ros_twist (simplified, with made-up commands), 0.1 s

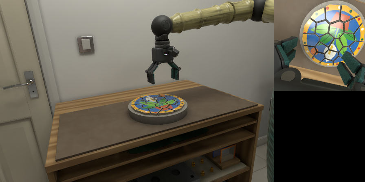R 651 -91 138, 0 0 -100, 25 97 0, 108. Base. Camera 74 440 343, 79 -53 -30, -57 -82 -7

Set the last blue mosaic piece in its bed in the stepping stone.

twist: {linear: {x: 0.085, y: 0.166, z: 0.156}, angular: {x: 0.00, y: 0.00, z: 0.00}}
gripper: {position: 0.112}
cmd_vel: {linear: {x: 0.000, y: 0.000}, angular: {z: 0.00}}
